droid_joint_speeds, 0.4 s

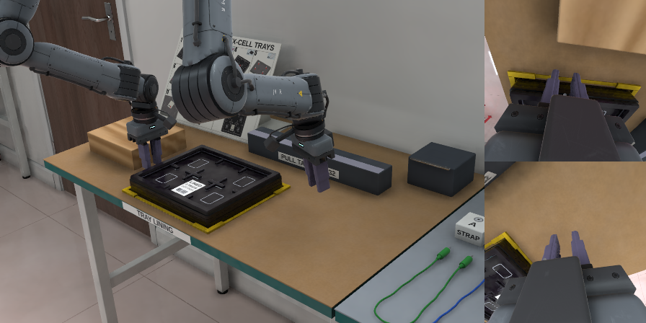R joints -34 22 -1 112 -31 -64 62, 243 -306 88, 15 -5 -99, -31 -95 0, 24. L joints -42 -6 -13 106 29 -62 66, 142 176 38, 0 1 -100, 100 -6 0, 24. Torso joints 653. Base. Camera -727 -1087 732, 62 66 -42, 70 -71 -7

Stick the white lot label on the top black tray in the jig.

[-0.05, -0.10, -0.29, -0.01, 0.64, -0.17, 0.25, 0.75, 0.07, 0.54, -0.35, 0.41, 0.34, -0.42, -0.39, 0.75, 0.000, 0.000, 0.000, 0.000]
